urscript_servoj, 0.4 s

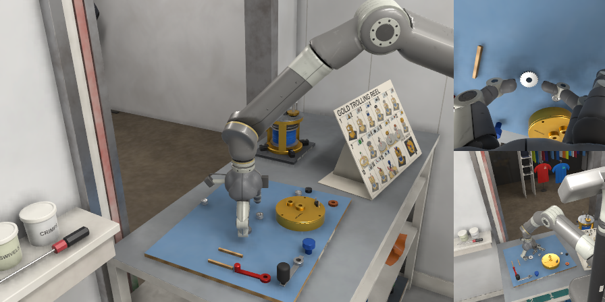R joints -30 60 -7 76 -4 52 69, 650 286 833, 0 0 -100, 46 -89 0, 45, tips 0 -35 158, 30 125 157, 0 33 160, -30 121 160. Torso joints 818. Base. Camera 105 1147 1522, 52 -75 -41, -83 -55 -4
servoj([-0.5321, 1.0465, -0.1307, 1.3324, -0.0737, 0.8999, 1.2015])
rq_move(180)
set_thumb([0.000, -0.035, 0.158])
set_index([0.030, 0.125, 0.157])
set_middle([0.000, 0.033, 0.160])
set_ring([-0.030, 0.121, 0.160])
set_torso([0.818])
set_base([0.000, 0.000, 0.0000])

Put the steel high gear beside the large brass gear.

servoj([-0.5307, 1.0715, -0.1288, 1.3198, -0.0675, 0.8852, 1.2054])
rq_move(179)
set_middle([0.000, 0.033, 0.161])
set_ring([-0.030, 0.126, 0.156])
set_base([0.000, 0.000, -0.0001])
